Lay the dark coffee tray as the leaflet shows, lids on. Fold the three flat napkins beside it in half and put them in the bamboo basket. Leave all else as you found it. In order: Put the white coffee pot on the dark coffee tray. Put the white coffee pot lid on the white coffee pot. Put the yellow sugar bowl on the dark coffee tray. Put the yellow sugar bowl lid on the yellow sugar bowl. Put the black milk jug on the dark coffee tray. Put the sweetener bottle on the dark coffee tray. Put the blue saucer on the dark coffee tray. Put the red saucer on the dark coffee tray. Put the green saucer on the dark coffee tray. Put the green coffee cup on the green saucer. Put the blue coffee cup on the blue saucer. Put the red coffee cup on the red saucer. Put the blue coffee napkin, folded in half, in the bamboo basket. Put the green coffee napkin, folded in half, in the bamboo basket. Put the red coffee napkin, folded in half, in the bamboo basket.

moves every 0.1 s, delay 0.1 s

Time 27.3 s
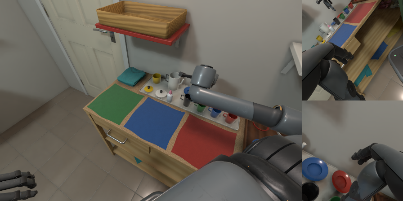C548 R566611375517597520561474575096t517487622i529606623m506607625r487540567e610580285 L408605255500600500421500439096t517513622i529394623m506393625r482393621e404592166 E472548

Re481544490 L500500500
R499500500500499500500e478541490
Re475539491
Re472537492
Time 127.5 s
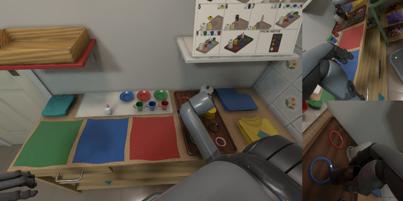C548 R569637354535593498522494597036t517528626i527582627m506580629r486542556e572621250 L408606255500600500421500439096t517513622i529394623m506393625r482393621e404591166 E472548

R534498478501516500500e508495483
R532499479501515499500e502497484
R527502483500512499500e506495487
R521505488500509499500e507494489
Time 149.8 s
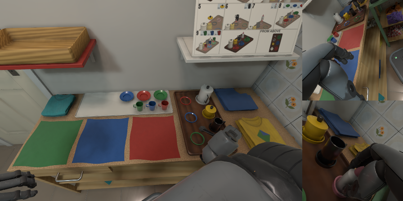C548 R589650325517597516579477557034t517520624i526570625m506570624r486543556e581600215 L408605255500600500421500439096t517513622i529394623m506393625r482393621e404591166 E472548

Rt500490500i501511500m500512500r500497506
Rt500494500m500508500r500498507
Rr500499505
hold
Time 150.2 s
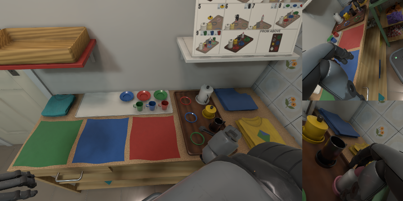C548 R589650325517597516579477557055t517511624i527582625m506582625r487540564e581600215 L408605255500600500421500439096t517513622i529394623m506393625r482393621e404591166 E472548

Ri500501500
Rr500500501
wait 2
R499492500t500496500i500504500m500504500
R499482500t500491500i501510500m500510500
R499470500t500486500i501514500m500515500
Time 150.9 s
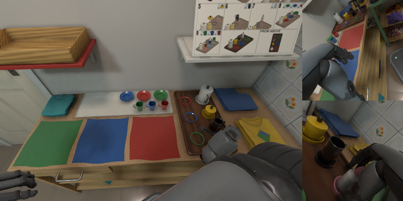C548 R589647325517597516579476557060t517508624i527585625m506585625r487540567e581600214 L408605255500600500421499439096t517513622i529394623m506393625r482393621e403591166 E472548

R497463502t500483499i501514500m500517500
R488468511499495499500t500485498i501511499m500515500e510504512
R479479520498489498500i501507499e515508522
R473491526497486498500i501505499e514511528
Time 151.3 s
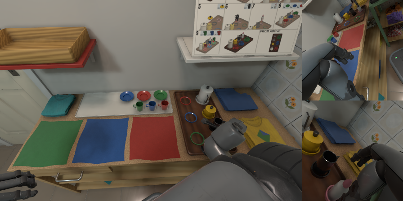C548 R586634328518597516576476561096t517490623i529602625m506604625r487540567e585601220 L408606255500600500421500439096t517513622i529394623m506393625r482393621e404591167 E472548

R471499528497485498500e512512531
R470502529498484498500e511512533
R470502529498483498500e509511533
R470502529497483498500e507510535
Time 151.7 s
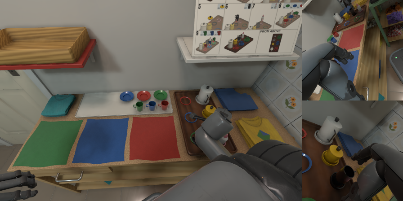C548 R574633338517597516562476575096t517487622i529604624m506607625r487540567e589605230 L408606255500600500421500439096t517513622i529394623m506393625r482393621e404591166 E472548

R469502529497484498500e505509535
R469502528498484498500e504508535
R468502527498484498500e502506534
R467502526498483499500e500505534
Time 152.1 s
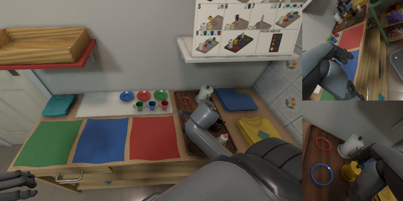C548 R561634350518597516540478589096t517487622i529604624m506607625r487540567e591609245 L408605255500600500421500439096t517513622i529394623m506393625r482393621e404591166 E472548

R466502525498483499500e499504533
R465502523498484499500e497504533
R464501522497484500500e496503532
R464501520497483500500e495502531
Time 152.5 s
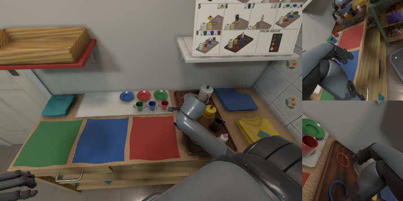C548 R546635361516597517517480597096t517487622i529604624m506607625r487540567e590612260 L408605255500600500421500439096t517513622i529394623m506393625r482393621e404591166 E472548

R463501519498483500500e494501530
R463502518498484500500e492500529
R464501518498484501500e491499529
R464502518497483501500
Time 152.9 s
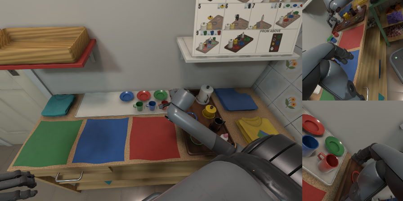C548 R528635371513598516489485598096t517487622i529604624m506607625r487540567e587612277 L408605255500600500421499439096t517513622i529394623m506393625r482393621e404591166 E472548

R464502518497483500500
R463501519498484500500
R463502519498484500500
R463502518498484500500
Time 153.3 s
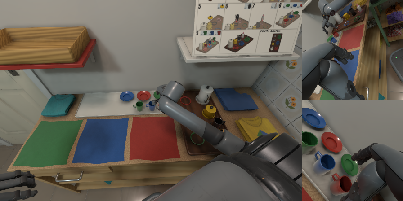C548 R514636378510598515468489594096t517487622i529604624m506607625r487540567e582611287 L408605255500600500421499439096t517513622i529394623m506393625r482393621e403591166 E472548

R463501518498483501500
R463501518498483501500
R463502519497484500500
R463503517497484500500
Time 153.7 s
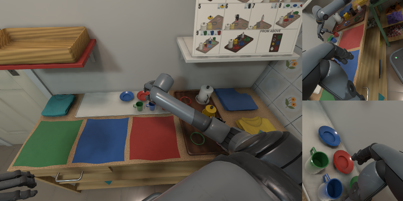C548 R498637385507599514446492584096t517487622i529604624m506607625r487540567e574608300 L408605255500600500421499439096t517513622i529394623m506393625r482393621e404591166 E472548

R463504515498483500500
R464506513499483500500
R465507512499484500500
R465508510499484500500
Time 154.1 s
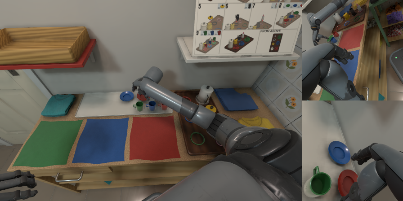C548 R482639392506599512427496568096t517487622i529604624m506607625r487540567e564604311 L408605255500600500421499439096t517513622i529394623m506393625r482393621e404591166 E472548

R466508509499484499500
R467508509499484499500
R469508509500485500500
R475510509500488500500
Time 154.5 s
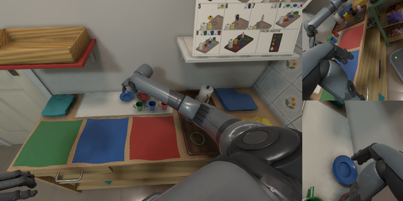C548 R467642397505599511413499548096t517487622i529604624m506607625r487540567e551599319 L408605255500600500421499439096t517513622i529394623m506393625r482393621e404591166 E472548

R482511510500491500500
R490511510
R497509508500499500500
R501506504
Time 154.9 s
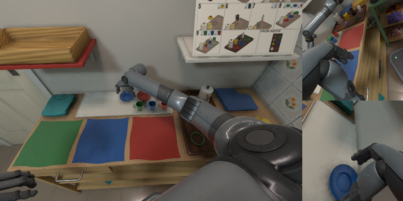C548 R459647401504599511407500536096t517487622i529604624m506607625r487540567e540594323 L408605255500600500421499439096t517513622i529394623m506393625r482393621e404591166 E472548

hold
R500500500
hold
hold
hold
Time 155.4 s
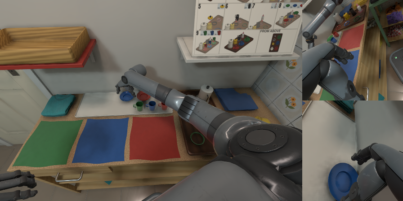C548 R459648402504599511407500536096t517487622i529604624m506607625r487540567e538594323 L408605255500600500421500439096t517513622i529394623m506393625r482393621e404591166 E472548

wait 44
R500501501
R499503502
R499504502
R499505502501500500500
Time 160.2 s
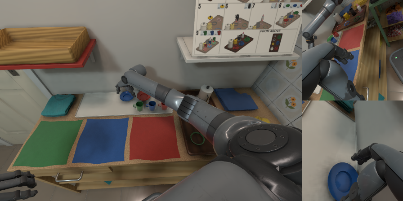C548 R459649403504599511407500536096t517487622i529604624m506607625r487540567e538593323 L408605255500600500421500439096t517513622i529394623m506393625r482393621e404591166 E472548

R499505502
R499505502
R499504502
R499505502
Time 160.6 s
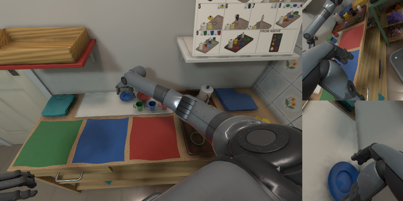C548 R458652404504599512407500536096t517487622i529604624m506607625r487540567e536593323 L408605255500600500421500439096t517513622i529394623m506393625r482393621e404591166 E472548

R499505502
R499506501501500500500
R499506500
R500506500
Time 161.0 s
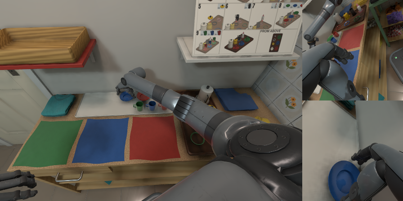C548 R458654404504599513407499536096t517487622i529604624m506607625r487540567e534593323 L408605255500600500421500439096t517513622i529394623m506393625r482393621e404591166 E472548

R501505500
R501505500
R500505500
R500504500
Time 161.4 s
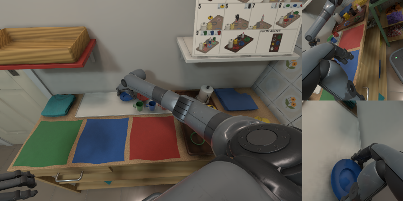C548 R458656405504599513407499536096t517487622i529604624m506607625r487540567e533593322 L408605255500600500421500439096t517513622i529394623m506393625r482393621e404591166 E472548

hold
R500501500
hold
hold
hold
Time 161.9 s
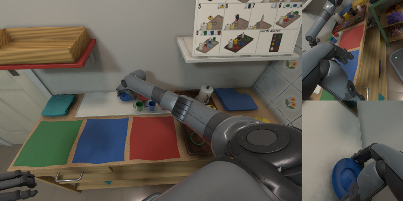C548 R458657405504599513407499536096t517487622i529604624m506607625r487540567e532593322 L408605255500600500421500439096t517513622i529394623m506393625r482393621e404591166 E472548

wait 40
Rt500512502i500495501m500495500
Rt500516502i499489501m500489500
Rt500506502i499493501m500488500
Rt500502501i500503499m500488500
Rt501509502i500500501m500502500
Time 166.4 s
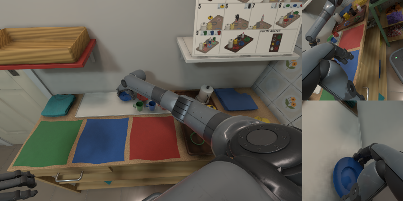C548 R458657405504599513407499536090t516492623i528599625m506596625r487540567e532593322 L408605255500600500421500439096t517513622i529394623m506393625r482393621e404591166 E472548

Rt501518502i500496501m500502500r500500497
Rt501522502i499489503m500499500
Rt501518501i499488503m500494500r500500497
Ri499487503r500500497
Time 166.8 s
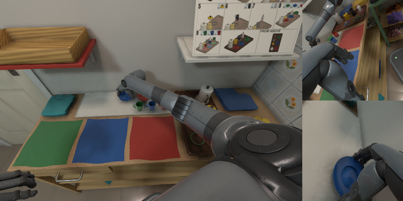C548 R458657405504599513407499536088t516497624i529604624m506599625r487540564e532593322 L408605255500600500421500439096t517513622i529394623m506393625r482393621e404591166 E472548

Ri499486503r500500497
Rr500500497
hold
Ri499489503r500500497
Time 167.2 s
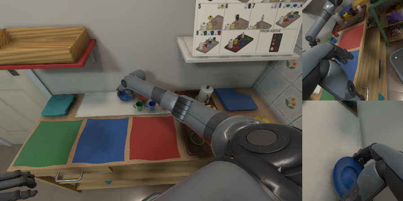C548 R458657405504599513407499536087t516496623i529602625m506597625r487540561e532593322 L408605255500600500421500439096t517513622i529394623m506393625r482393621e404591166 E472548

R500496499
R500490498
R501483495r500501499
R503477488499501499500
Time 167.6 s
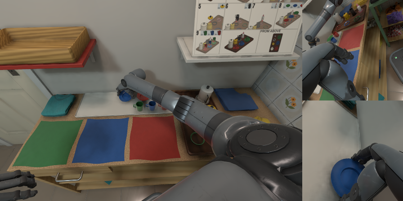C548 R458654404504599513407499536086t516497623i529602625m506597625r487540558e534593322 L408605255500600500421500439096t517513622i529394623m506393625r482393621e404591166 E472548

R504476479499503499500
R506481471498505498500r500501499
R507485466498506498500e527511491
R508485465498507498500
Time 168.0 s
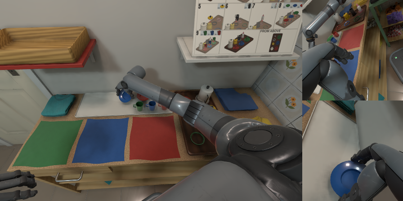C548 R460645392507599511409502542085t516498623i529601625m506597625r487542557e547599319 L408605255500600500421500439096t517513622i529394623m506393625r482393621e404591166 E472548

R512488466498507498500
R519490469498508498500
R525494473498509499500
R531497478499510499500
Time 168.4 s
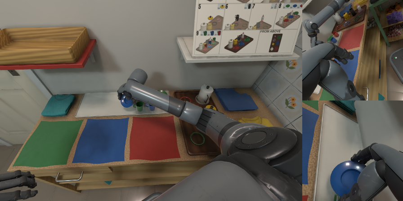C548 R467641379510599508414504551085t516498623i529601625m506597625r487542557e555602315 L408606255500600500421500439096t517513622i529394623m506393625r482393621e404591166 E472548

R534499481499510499500
R535500482499510499500
R534500483500511499500
R534501482500511499500
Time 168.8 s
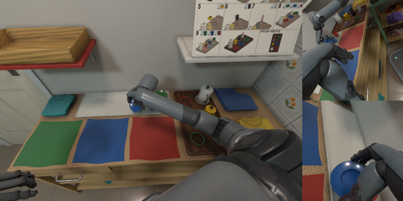C548 R481640371511599506423505564085t516498623i529601625m506597625r487542557e568606307 L408606255500600500421500439096t517513622i529394623m506393625r482393621e404591166 E472548

R535500482499510500500
R535500482499510500500
R535500485500510499500
R536501487500511499500
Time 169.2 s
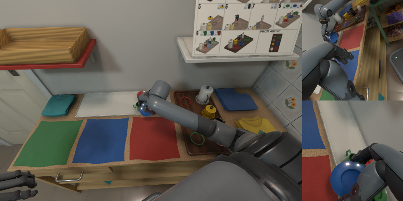C548 R496640363511599504434505575085t516498623i529601625m506597625r487542557e580608296 L408606255500600500421500439096t517513622i529394623m506393625r482393621e404591166 E472548

R537502489500511499500
R538503492499511499500
R539503495500511499500
R539503498500511500500
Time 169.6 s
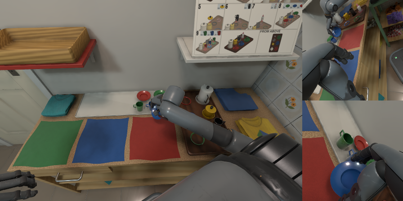C548 R514641359513599502450505586085t516498623i529601625m506597625r487542557e592606283 L408606255500600500421500439096t517513622i529394623m506393625r482393621e404591166 E472548

R539504500500511500500
R539504501500511499500
R539504502500511499500
R538504502500511499500
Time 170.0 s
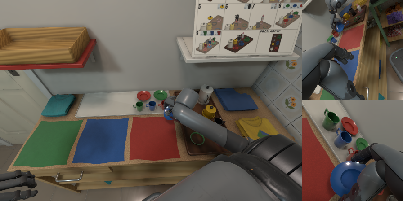C548 R529643359513599500462505593085t516498623i529601625m506597625r487542557e597604275 L408606255500600500421500439096t517513622i529394623m506393625r482393621e404591166 E472548

R539505502500511499500
R539505503500511500500
R538507504500511500500
R535510504501509500500
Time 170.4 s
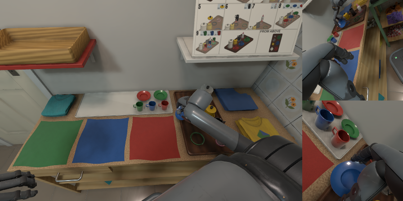C548 R548645361512599498480505598085t516498623i529601625m506597625r487542557e601602265 L408606255500600500421500439096t517513622i529394623m506393625r482393621e404591166 E472548

R530512505501507499500
R524512504501505499500
R516511503501503500500
R508511501
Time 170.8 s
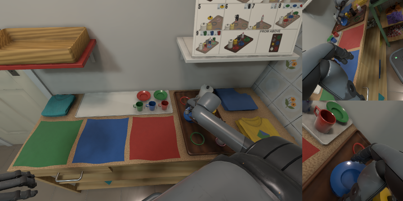C548 R558650362512599498488504599085t516498623i529601625m506597625r487542557e602601261 L408606255500600500421500439096t517513622i529394623m506393625r482393621e404591166 E472548

R502508500
R500504500500500499500
hold
hold
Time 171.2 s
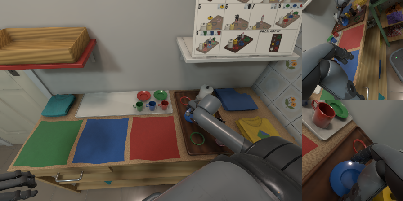C548 R559653363512599498488504599085t516498623i529601625m506597625r487542557e601602260 L408606255500600500421500439096t517513622i529394623m506393625r482393621e404591166 E472548

hold
Rt502513502i499492502m500497501r500501500
R500502500500500501500t502511502i499493502
R500503500500500502500t502510501i499494501m500498500
R500503500500500503500t501510501
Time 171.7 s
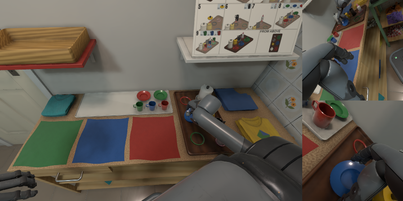C548 R559653363511599498488503599086t517497624i529601625m506597625r486543557e601602260 L408606255500600500421500439096t517513622i529394623m506393625r482393621e404591166 E472548

R500503500m500498500
R501504499499500502500t500510501m500499500
R501505499499500502500
R501505500499501502500t501509502
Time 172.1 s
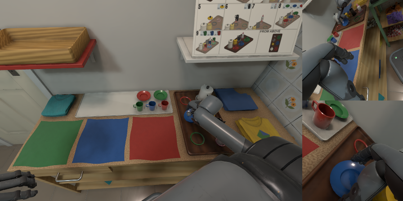C548 R559654363508600498488503599086t516496623i529601625m506597625r486543557e601602260 L408606255500600500421500439096t517513622i529394623m506393625r482393621e404591166 E472548

R500505500500501502500
R500506499500500503500
R501506499i500496501
R501506499499500502500
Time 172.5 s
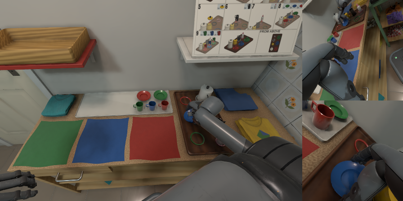C548 R559655363504600498488502599087t516496623i528600625m506597625r486543557e601602259 L408606255500600500421500439096t517513622i529394623m506393625r482393621e404591166 E472548

hold
R500500500500500499500
hold
hold
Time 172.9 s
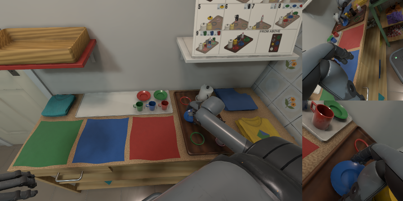C548 R559655363503600498488502599087t517496624i528600625m506597625r486543557e601602258 L408606255500600500421500439096t517513622i529394623m506393625r482393621e404591166 E472548

R500501500499500500500
hold
hold
hold
R500501499500500502500
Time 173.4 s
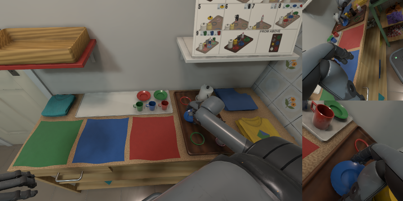C548 R559655363503600497488503599087t517496624i528600625m506598625r486543557e601602259 L408606255500600500421500439096t517513622i529394623m506393625r482393621e404591166 E472548

R500501499500500505500
R500501500500500507500
R501501500501501508500
R501501500501501508500
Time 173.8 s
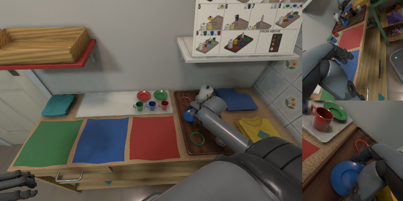C548 R559655363497600497488502599086t517496624i528600625m506598625r486543557e601602257 L408606255500600500421500439096t517513622i529394623m506393625r482393621e404591166 E472548

R501501500501500508500
R500502500501500508500
R500503500501500508500
R501503500501501509500
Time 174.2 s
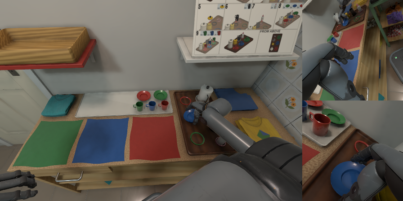C548 R558656363483599499488499599086t517496624i528600625m506598625r486543557e602601254 L408606255500600500421500439096t517513622i529394623m506393625r482393621e404591166 E472548

R501503500501501509500
R501504500501500508500
R501504500501500507500
R500503500501501506500
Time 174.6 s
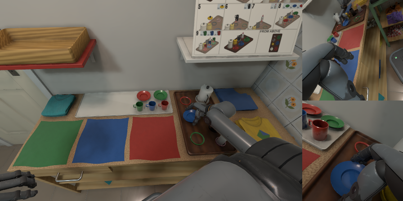C548 R559657363472596500489496599086t517496624i528600625m506598625r486543557e602600253 L408606255500600500421500439096t517513622i529394623m506393625r482393621e404591166 E472548

R500503500501501504500
hold
Rt500509501i500495501
hold
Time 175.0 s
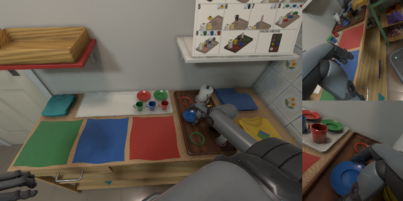C548 R559657363466594503490494599086t517496624i528600625m506597625r486543557e602600251 L408606255500600500421500439096t517513622i529394623m506393625r482393621e404591166 E472548

hold
R500500500500500500500
hold
hold
hold
